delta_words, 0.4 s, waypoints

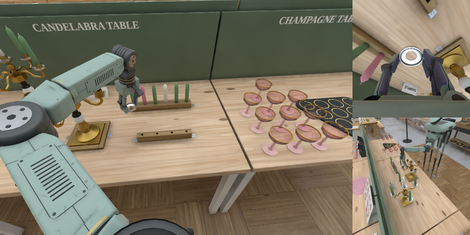R -217 484 579, -15 98 13, -65 0 -76, 56. Base. Camera 1353, 0 70 71, 100 0 0

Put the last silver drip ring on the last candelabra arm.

R left 26 up 155 near 25 cw 6 close 4 B500500500
